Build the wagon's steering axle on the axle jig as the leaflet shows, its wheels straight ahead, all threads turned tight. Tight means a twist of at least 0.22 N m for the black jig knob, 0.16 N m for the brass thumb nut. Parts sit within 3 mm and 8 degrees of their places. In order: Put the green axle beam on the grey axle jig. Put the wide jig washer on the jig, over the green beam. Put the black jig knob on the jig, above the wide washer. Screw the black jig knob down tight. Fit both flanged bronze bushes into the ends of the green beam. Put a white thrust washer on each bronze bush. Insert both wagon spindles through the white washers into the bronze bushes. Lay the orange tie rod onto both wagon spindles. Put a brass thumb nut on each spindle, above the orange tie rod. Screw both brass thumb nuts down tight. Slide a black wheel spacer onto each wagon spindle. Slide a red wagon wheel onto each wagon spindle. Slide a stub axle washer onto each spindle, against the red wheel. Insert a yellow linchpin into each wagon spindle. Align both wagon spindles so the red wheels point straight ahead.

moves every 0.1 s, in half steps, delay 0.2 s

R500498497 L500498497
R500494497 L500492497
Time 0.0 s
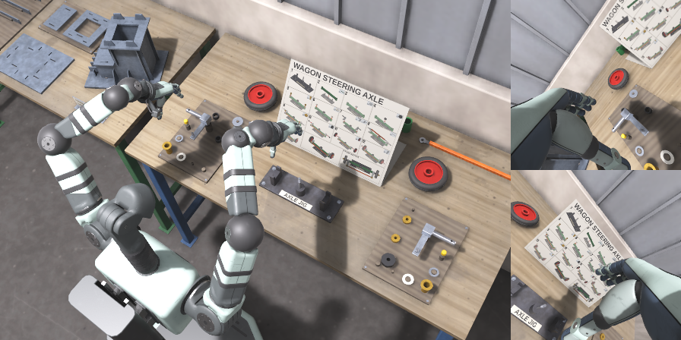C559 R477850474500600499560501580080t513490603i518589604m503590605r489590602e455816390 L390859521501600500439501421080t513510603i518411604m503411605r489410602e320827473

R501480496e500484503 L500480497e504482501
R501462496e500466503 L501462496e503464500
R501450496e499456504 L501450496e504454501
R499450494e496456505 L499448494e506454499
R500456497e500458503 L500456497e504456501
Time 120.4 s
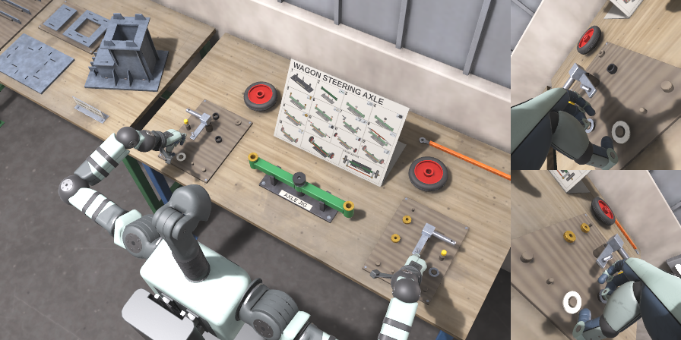C559 R563923399500600500555500584029t513511591i513568591m505536562r492534555e529879316 L382923520500600500445500417021t513485593i514439590m505464561r492466554e319873457

R498498499 Lt500500499
hold
hold
hold
L500496500
hold
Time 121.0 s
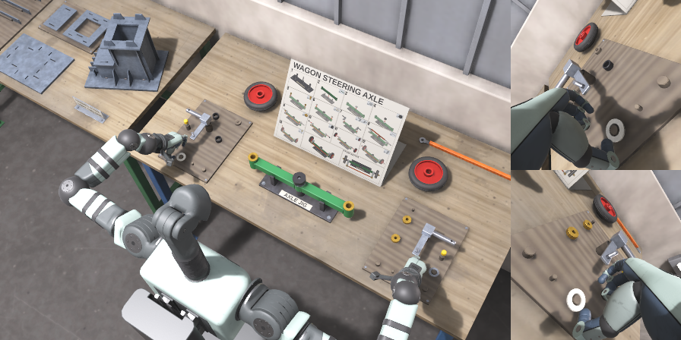C559 R563924399500600500555500584029t513511591i513568591m505536562r492534555e529879316 L382926520500600500445500417029t513489591i513432591m505464562r492466556e318874457

hold
hold
R500524497501502498500e497500497 L498524496503500497500
R500548497503502497500e490508487 L495546496505500497500
R500554497e490514490 L495552496
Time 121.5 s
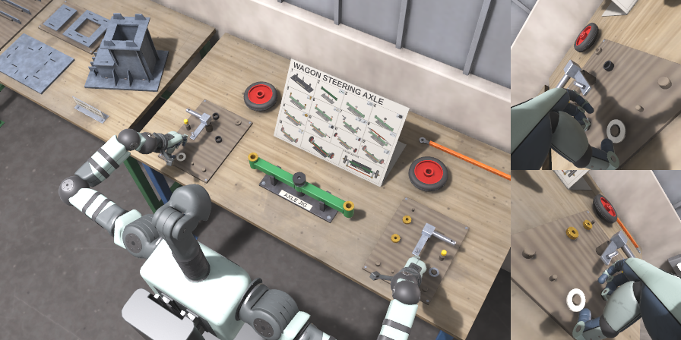C559 R563925399500600501555499584029t513511591i513568591m505536562r492534555e529879316 L383926520500600500445500417029t513489591i513432591m505464562r492466556e319873457

R500540497e495508496 L498540499501500498500
R501522498e498504499 L498522499
hold
hold
hold
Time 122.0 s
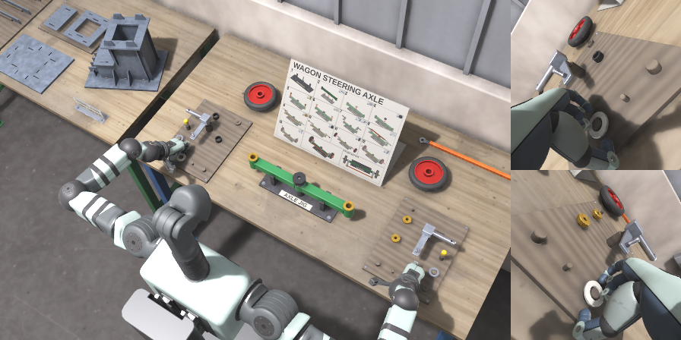C559 R564935399501600501555498583029t513511591i513568591m505536562r492534555e527881314 L382936520502600502445503417029t513489591i513432591m505464562r492466556e317877455

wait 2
Rt500504500i500497500 Lt500496499i500503500
Rt501506500i501495500 Lt500494499i500505500
Lt500495500
Ri501495500 Li501505500
Ri500495500 Lt501498500i501505500
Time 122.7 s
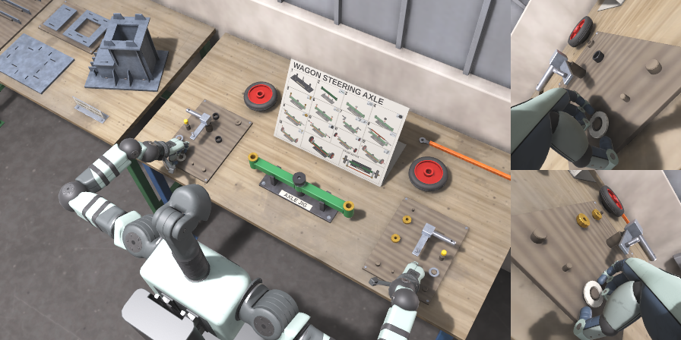C559 R564935399501600502555498583023t513515591i513565592m505536562r492534555e527881314 L382936520502600502445503417023t513486590i513435591m505464562r492466556e317877455

Ri500495500 Li501505500
Rt500501500i500501500 Li499500500
Rt499498499i500499499 Lt500501500i500501500
Rt500501499i501497499m500500499r500500499 L500500497t499499500i500503499m500500498r500500498
Rt500503499i501494498m500500497r500500497 Lt500497499i501505498m500500497
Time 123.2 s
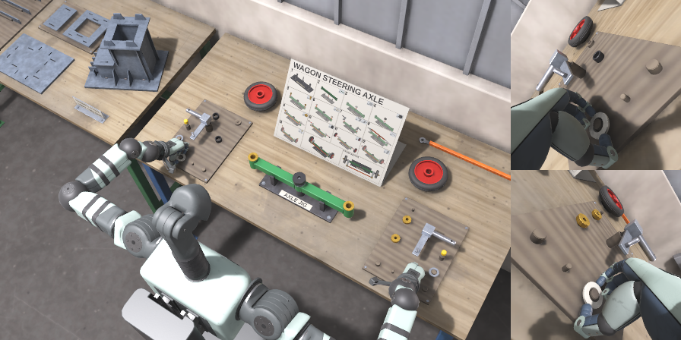C559 R564935399501600502555498583019t514517591i514562592m505536562r492534555e527881314 L382936520502600502445503417019t514484590i514439592m505464562r492466556e317877455

Lr500500497
Rt500504499i501494498m500500497 Lt501496499i501506499m500500497
Rm500500497r500500498 Li500505500m500500497r500500498
Rr500500498 Lt500499500i500503500r500500498
Rm501500497r500500498 Lm500500498r500500498
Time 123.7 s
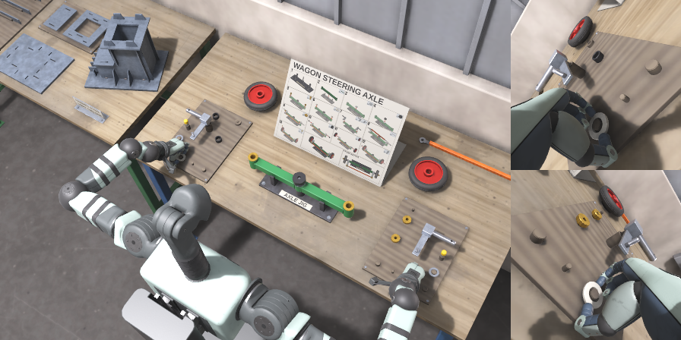C559 R564935399501600502555498583018t514518590i514560591m505537559r492534552e527881314 L382936520502600502445503417017t514483590i514441591m505463559r492466553e317877455

Rr500500498 Lr500499498
Rm500500497r500500498 Lr500499499
Rr500501498
hold
Rm500501498r500501498
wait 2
R498496499 L497498497
R498492499r500501500 L497494497
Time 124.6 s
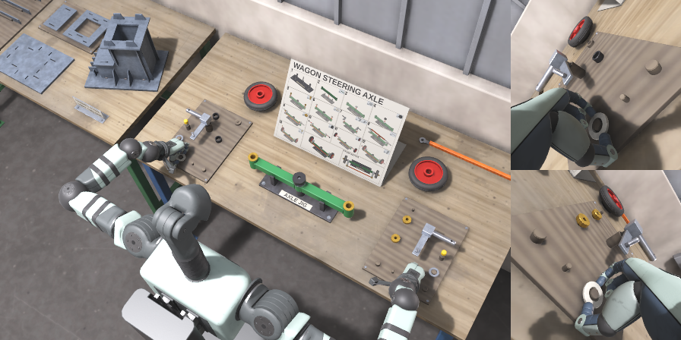C559 R564935399501600501555498583017t514519590i514560591m505537553r492535548e527881314 L382936520502600502445503417018t514483590i514440592m505463556r492465550e317877455

R498490499 L498490499
R498486499 L498488499
R498482499 L500484497
R498476499 L500476497
R495460506 L498454499t499499500m500500501r500500501
